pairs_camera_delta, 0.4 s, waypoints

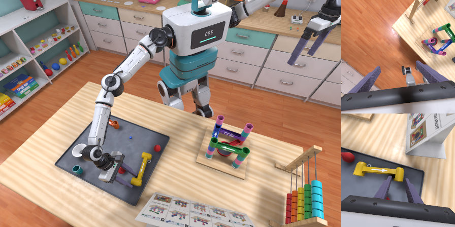R -190 324 856, 47 64 61, -27 76 -59, 47. L 576 -250 772, 2 62 78, -86 40 -30, 128. Base. Camera 899, -2 -62 -78

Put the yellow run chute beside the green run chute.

R: position x=+1 y=+5 z=+6 rotation rx=-0.1 ry=+0.2 rz=-0.1 grip=-40 | L: position x=+0 y=+0 z=+0 | base forward=+0 left=+0 turn_left=+0.0
